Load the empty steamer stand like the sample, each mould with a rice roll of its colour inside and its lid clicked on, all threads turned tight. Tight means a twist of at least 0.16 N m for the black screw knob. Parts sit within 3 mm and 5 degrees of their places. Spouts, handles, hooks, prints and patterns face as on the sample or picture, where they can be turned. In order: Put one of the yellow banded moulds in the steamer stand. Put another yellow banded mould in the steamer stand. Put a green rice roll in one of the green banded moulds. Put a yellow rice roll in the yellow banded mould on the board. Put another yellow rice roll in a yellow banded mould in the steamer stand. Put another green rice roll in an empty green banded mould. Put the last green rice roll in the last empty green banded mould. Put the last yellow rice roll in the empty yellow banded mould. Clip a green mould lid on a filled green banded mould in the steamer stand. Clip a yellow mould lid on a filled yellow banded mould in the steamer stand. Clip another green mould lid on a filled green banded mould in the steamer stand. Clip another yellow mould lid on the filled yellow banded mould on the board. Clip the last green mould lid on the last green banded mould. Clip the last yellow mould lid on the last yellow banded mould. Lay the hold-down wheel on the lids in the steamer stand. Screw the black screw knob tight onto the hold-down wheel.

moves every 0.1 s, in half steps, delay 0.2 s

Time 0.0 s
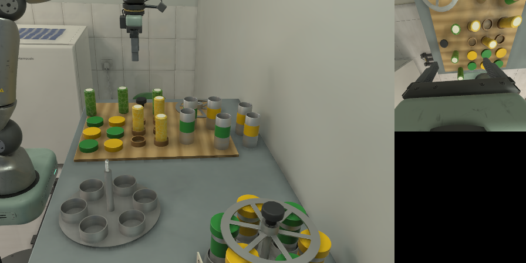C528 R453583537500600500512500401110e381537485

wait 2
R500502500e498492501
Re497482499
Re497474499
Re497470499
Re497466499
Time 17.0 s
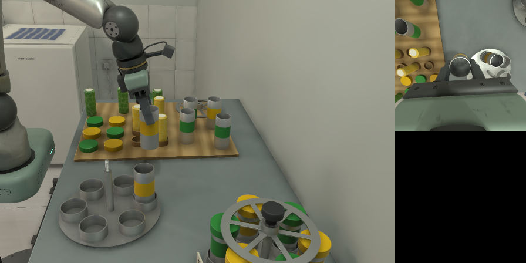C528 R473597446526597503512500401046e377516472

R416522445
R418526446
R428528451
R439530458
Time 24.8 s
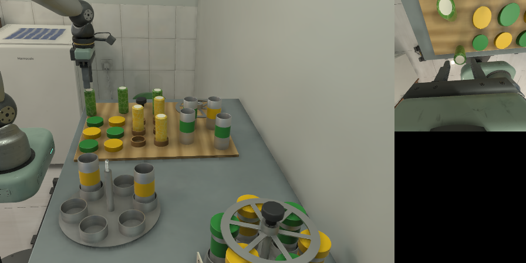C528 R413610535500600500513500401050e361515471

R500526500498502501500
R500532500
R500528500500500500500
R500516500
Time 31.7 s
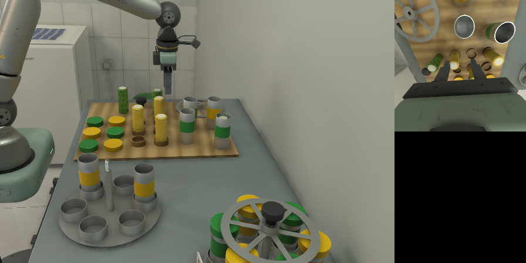C528 R479606521500600500512500401050e395524503

R492516507
hold
hold
hold
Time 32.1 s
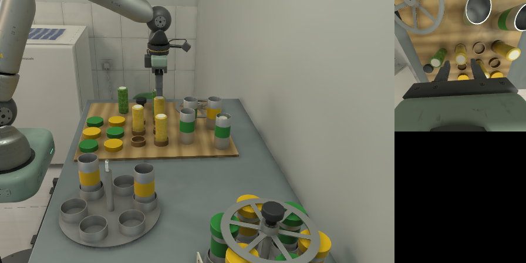C528 R474610525500600500512500401050e391522504

hold
R502510499
R502522499
R500530500
R500530500
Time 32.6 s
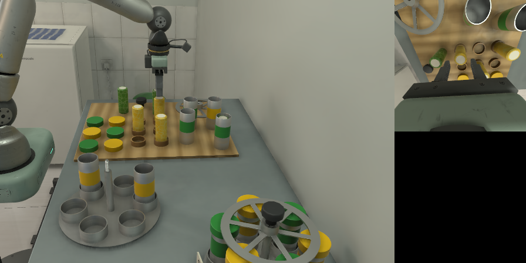C528 R474611525500600500512500401050e391523504

R500524500
R500514500
R500506500
hold
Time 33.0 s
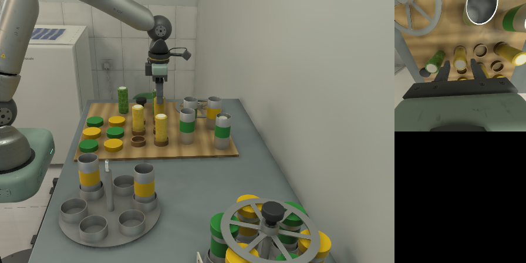C528 R474617525500600500512500401050e393524505

hold
R500498500500500500480
hold
R500500500
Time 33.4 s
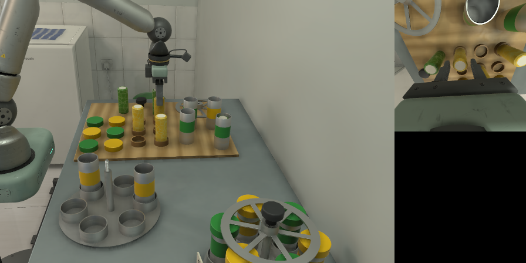C528 R474618525500600500512500401050e393524506

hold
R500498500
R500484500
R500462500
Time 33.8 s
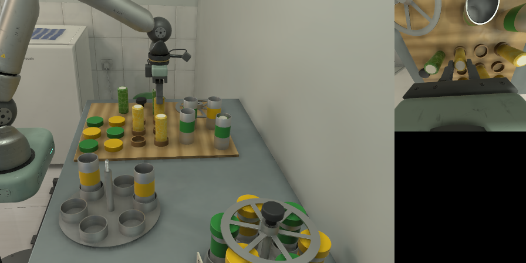C528 R474618525500600500512500401031e393524505

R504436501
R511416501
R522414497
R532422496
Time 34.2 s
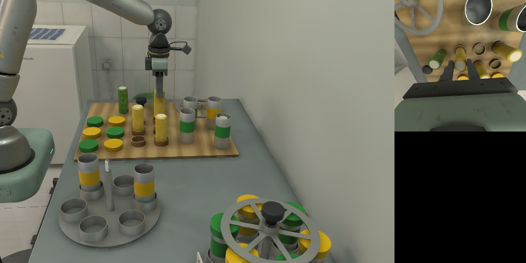C528 R474610525500600500512500401032e391523503

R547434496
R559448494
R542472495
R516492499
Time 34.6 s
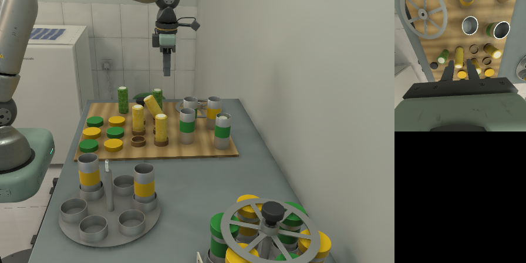C528 R480594524500600500512500401030e394524503

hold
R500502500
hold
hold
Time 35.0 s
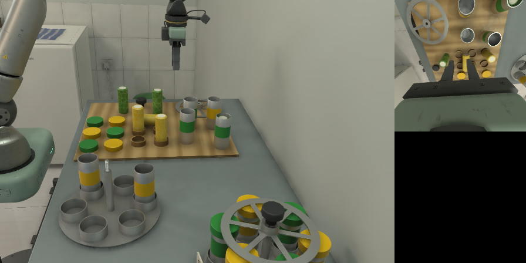C528 R487588524500600500512500401030e399526505

hold
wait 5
R487508492
R473518481500500500520
R452530469
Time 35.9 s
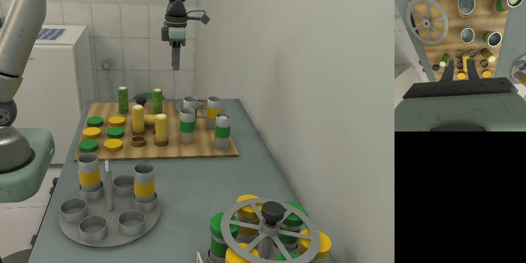C528 R487589523500600500512500401030e398526505

R437540459
R426544452
R426548452
R429550455
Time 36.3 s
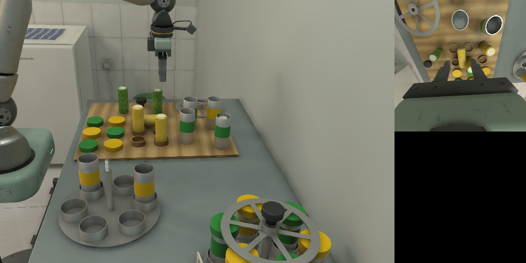C528 R477595517500600500512500401050e390521498

R436550457
R457542471
R479532488
R494518495
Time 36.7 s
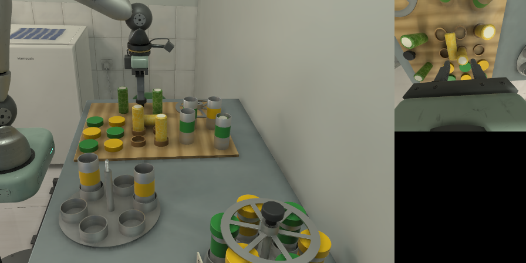C528 R460607506500600500512500401050e378516487

hold
hold
hold
R500510500
R500520500
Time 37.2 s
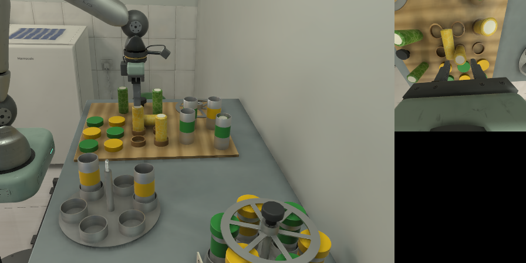C528 R459610505500600500512500401050e378516486

R501528502
R501532502
R500524500
R500512500
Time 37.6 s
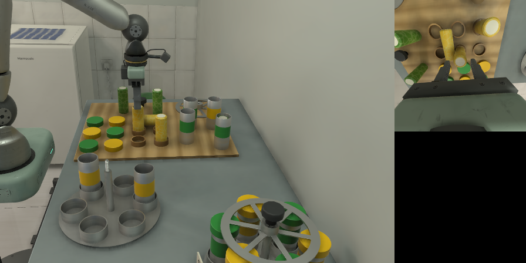C528 R459614505500600500512500401050e379516488

R500506500
hold
hold
R500500500500500500480
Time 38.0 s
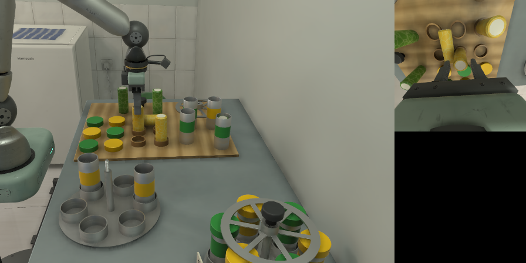C528 R459618505500600500512500401050e380517489

hold
hold
hold
R500496500
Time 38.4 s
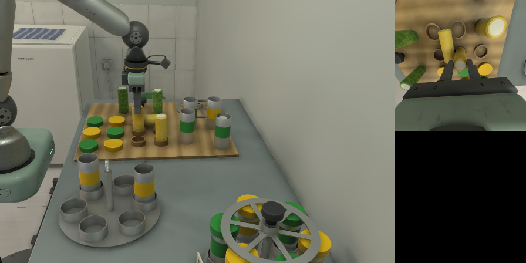C528 R459618505500600500512500401032e380517489

R500480500
R500460500
R502438499
R509424501
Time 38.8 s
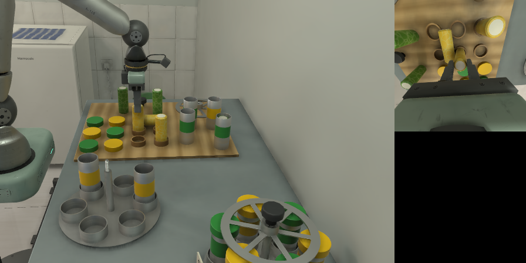C528 R459616505500600500512500401031e380517488

R523426507
R541436510
R564446516
R582450520
